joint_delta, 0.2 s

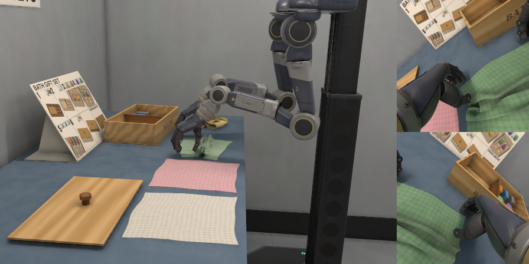R joints 37 1 -56 101 -7 -65 20, 451 -87 32, 0 8 -100, 100 3 0, 51, tips 15 14 124, 21 79 125, 4 80 126, -12 81 122, -28 83 109. L joints -2 -5 -13 105 -9 -63 19, 435 118 30, 1 -7 -100, -100 -4 -1, 39, tips 15 -21 124, 21 -74 125, 4 -75 125, -12 -77 122, -27 -79 109. Torso joints 636. Base. Camera 261 1563 475, 9 -96 -26, -100 -10 2

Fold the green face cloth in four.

R503487506483494527492501t500499499i500501500m500501500r500500500 L500494501485498521503505t500504500i500498500m500500500r500500500l500500500 B500500500
